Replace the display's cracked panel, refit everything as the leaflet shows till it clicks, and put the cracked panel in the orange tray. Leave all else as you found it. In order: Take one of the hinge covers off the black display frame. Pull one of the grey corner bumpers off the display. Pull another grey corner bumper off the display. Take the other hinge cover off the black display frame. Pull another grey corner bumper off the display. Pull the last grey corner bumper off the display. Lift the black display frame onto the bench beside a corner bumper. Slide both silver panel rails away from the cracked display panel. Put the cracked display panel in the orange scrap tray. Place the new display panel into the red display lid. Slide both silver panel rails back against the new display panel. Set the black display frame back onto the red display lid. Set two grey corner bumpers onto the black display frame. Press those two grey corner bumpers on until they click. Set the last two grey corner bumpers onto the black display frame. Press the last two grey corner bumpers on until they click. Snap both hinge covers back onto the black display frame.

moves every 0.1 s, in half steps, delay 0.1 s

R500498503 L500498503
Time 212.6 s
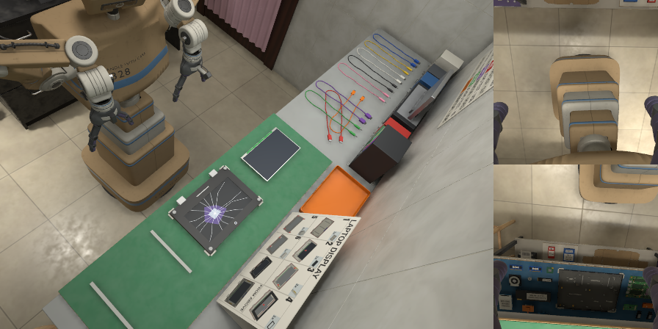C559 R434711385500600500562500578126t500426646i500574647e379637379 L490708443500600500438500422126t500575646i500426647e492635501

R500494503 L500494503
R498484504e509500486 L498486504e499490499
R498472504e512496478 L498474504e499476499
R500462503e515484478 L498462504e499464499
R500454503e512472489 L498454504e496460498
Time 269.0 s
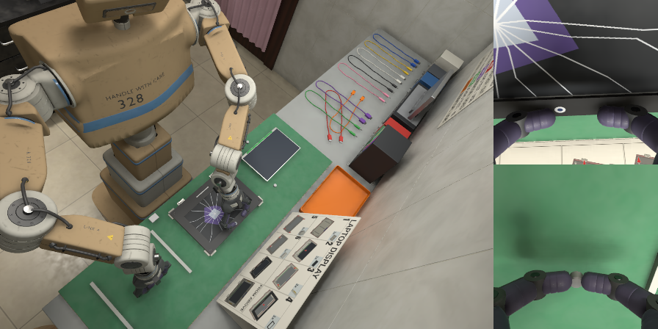C559 R480745278511599491567500575007t500489630i500512631e426649292 L545747332536588468566500575035t500527630i500475630e530661402

R503528503
R500516503 Li500490506
hold
Lt500502503
R501498501
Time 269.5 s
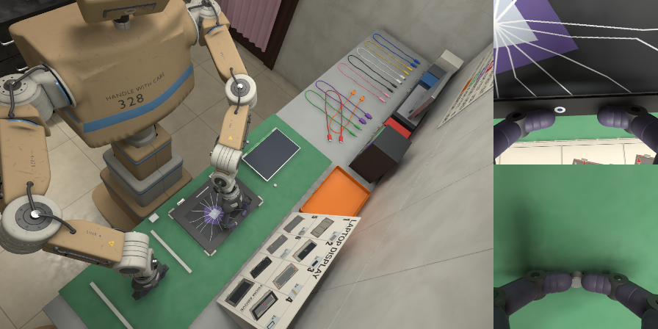C559 R479750278510599491567500575007t500489630i500512631e427651293 L545747332536588468566500575035t500526630i500475630e530660402

Li500489506
Rt500503498i500494497
Rt500500499i500499500
Rt500498500i500502500
Rt500496500i500505500 Li500488506
Rt500489500i500511499
R501496501t500485502i500513500 L497520506t500502502
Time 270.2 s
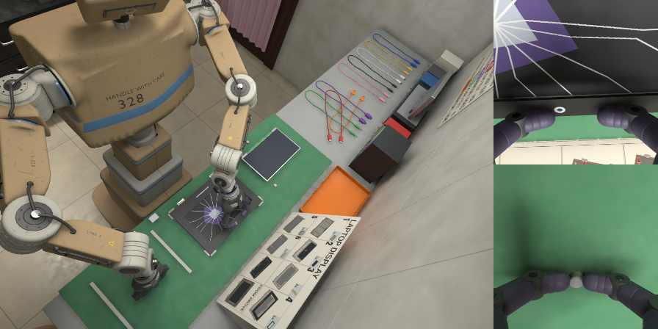C559 R480750278511599491567500575011t500486630i500514631e427651293 L545747332536588468566500575035t500526630i500475630e530660402

R500484503t500489502i500510500 L497508506
R500464503t500495501i500505500 L497490506
R506452516t500500499 L499474517504500504500i500488506
R521456543503500503500 L501464537508500509500t500500499
R532470568504500504500 L500470557513500515500t500499499i500506497
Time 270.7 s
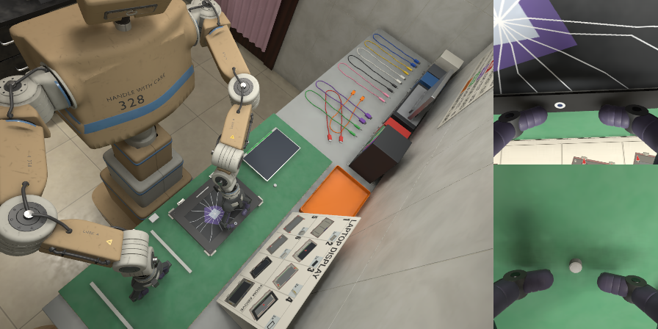C559 R480744279511599491567500575037t500473631i500526631e426648292 L545745333534589470567500575046t500528632i500465635e532658402

R541484584504498507500e561490525 L502482574518500519500i500510495
R545496588504498507500 L502494579520500522500t500499499e539482524
R548498591507500507500 L503498581522500524500i500505497
R545498588508500506500 L502498579522498524500
R547498590505500506500 L502496579523498525500
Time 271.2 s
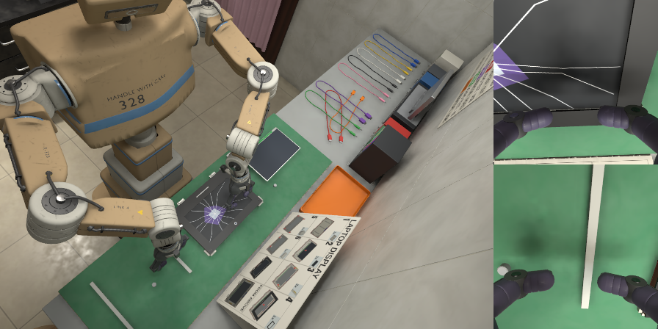C559 R492741300505600495566500575036t500473630i500526631e440646299 L545741351518597484567500574037t500527630i500473631e544652410

R546500586505500506500 L501502572520500522500e523490522
R543504583505500506500 L501510564518500519500e516494518
R530512562 L499518544512500513500e507506507
R511526530 L499524520e497516497
R501530507 L497526506
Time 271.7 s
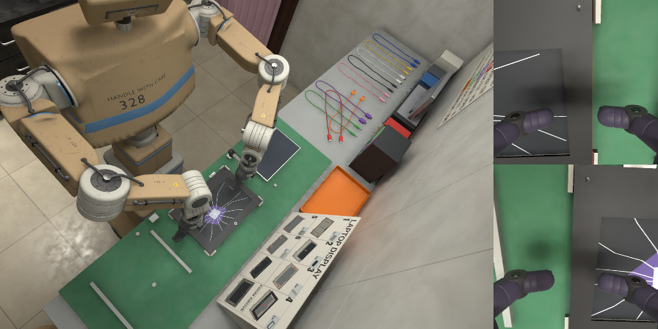C559 R503742322500600499566501575036t500473630i500526631e456649311 L546744368501600499566500575036t500527630i500474630e551651417

R497526500 L496520501
R497516500 L499512501
hold
R499498501500500500500 L498498504500500500500
hold
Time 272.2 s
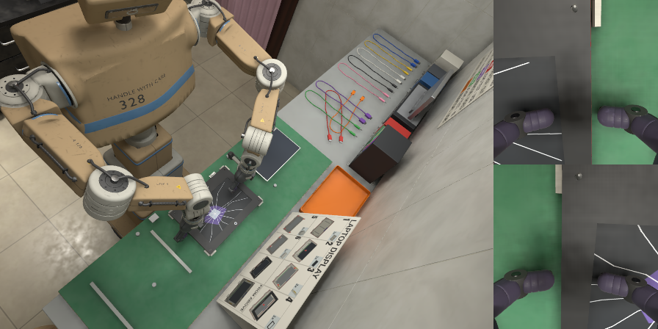C559 R504749322500600500566500575036t500473630i500526631e457653313 L546749369500600500566500575036t500527630i500474630e550654416

hold
Rt500506500i500495500 Lt500496500i500505500
hold
Ri500495500 Li500505500
Ri500495500 Lt500498500i500505500
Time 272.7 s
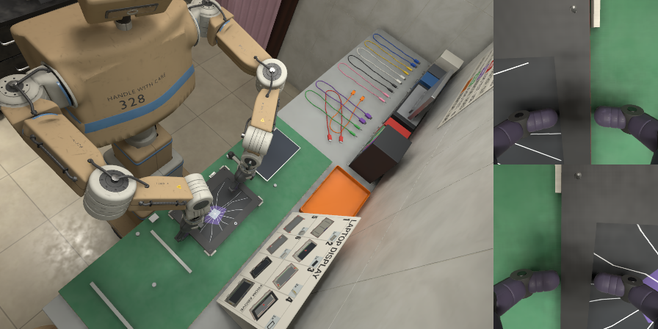C559 R504748322500600500566500575027t500479630i500523631e457653313 L546749369500600500566500575029t500523630i500477630e550654417

Rt500501500i500495500 Lt500498500i500505500
Rt500502500i500495500 Lt500497500i500505500
Rt500503500i500500499 Lt500497500i500499500
Rt500504500i500501500 Lt500496500i500499500
Rt500500499i500496499 Lt500501500i500501499
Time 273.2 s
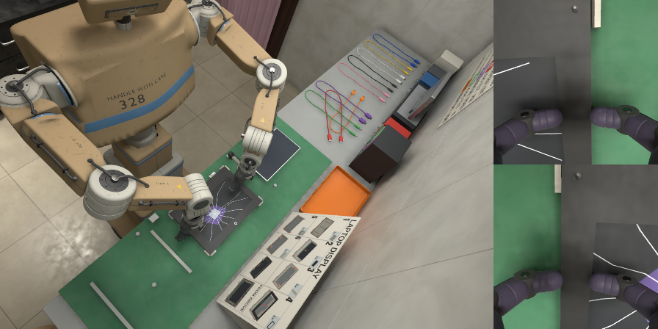C559 R504748322500600500566500575022t500481631i500520631e457653313 L546748369500600500566500575023t500520630i500480631e550654416

Rt500501498i500492497 Lt500500499i500506498
Lt500499499i500508497
Rt500502499 Lt500498499i500506498
R496494501i500494498 L500494503i500506498
R496486501 L500486503
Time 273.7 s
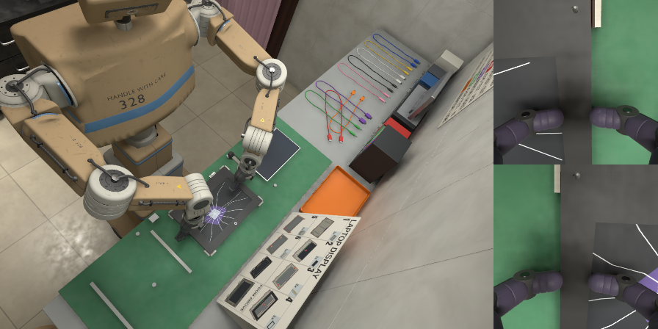C559 R504748322500600500566500575021t500481630i500518630e457653313 L546748369500600500566500575021t500520629i500482630e550654416

R497478500t500503499 L498478504
R496472501t500503498i500492497 L498474504t500498499
R496476501 L500476503
Rt500503498i500491496
hold
